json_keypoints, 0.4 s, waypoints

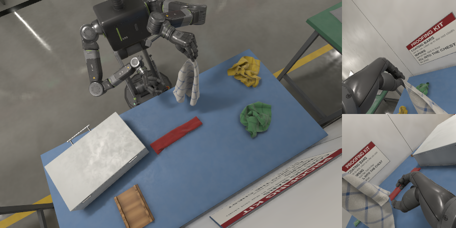R 483 10 1018, 70 68 -22, 70 -72 0, 39, tips 15 20 124, 24 74 125, 6 74 125, -10 40 66, -21 39 60. L 579 158 1303, 54 30 -79, -69 -38 -62, 0, tips 15 -42 124, 24 -48 125, 6 -47 125, -10 -43 56, -22 -42 51. Base. Camera 1054 -152 2019, -36 12 -92, 46 88 -6
{"right": {"points": [399.2, -70.9, 1044.5, 462.7, 31.7, 1017.6, 504.0, -11.0, 1017.8], "thumb": [15.0, 19.9, 124.4], "index": [23.6, 74.5, 125.2], "middle": [6.2, 74.2, 125.1], "ring": [-9.7, 40.4, 66.3], "little": [-21.1, 39.0, 59.9]}, "left": {"points": [514.5, 121.4, 1397.7, 572.1, 154.1, 1297.1, 585.9, 161.6, 1309.5], "thumb": [14.5, -41.8, 124.0], "index": [23.9, -48.4, 125.2], "middle": [6.2, -47.4, 125.3], "ring": [-10.0, -43.1, 55.9], "little": [-21.8, -41.7, 50.6]}, "base": [0.0, 0.0, 0.000]}

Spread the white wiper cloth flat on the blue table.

{"right": {"points": [386.8, -63.9, 1049.0, 461.4, 31.5, 1023.7, 498.0, -16.0, 1023.8], "thumb": [15.2, 20.1, 124.5], "index": [23.6, 74.1, 125.1], "middle": [6.2, 73.8, 125.1], "ring": [-9.6, 40.5, 66.5], "little": [-21.5, 38.6, 59.1]}, "left": {"points": [524.1, 103.7, 1398.1, 576.9, 151.0, 1300.8, 588.3, 161.0, 1313.8], "thumb": [18.4, -69.6, 110.5], "index": [18.5, -33.2, 118.1], "middle": [4.4, -34.2, 117.2], "ring": [-10.2, -43.3, 55.8], "little": [-21.1, -40.8, 51.4]}, "base": [0.4, -0.1, 0.000]}
